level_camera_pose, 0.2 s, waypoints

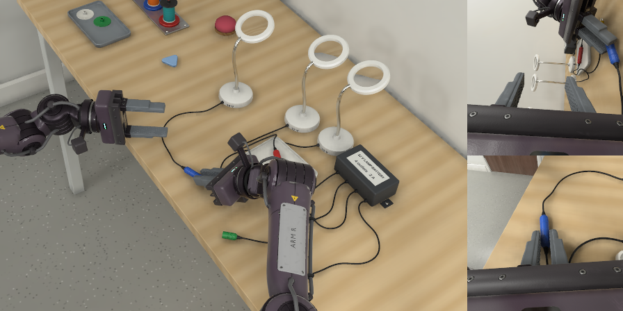R -19 1089 940, -66 54 51, 61 0 79, 13. L -107 980 993, 100 -4 -7, 4 100 3, 60. Camera 1106, 3 74 68, 100 -4 0
R495772485434554551561500579013 L473745498600496493504600503060

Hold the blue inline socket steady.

R495772485434554551561500579027
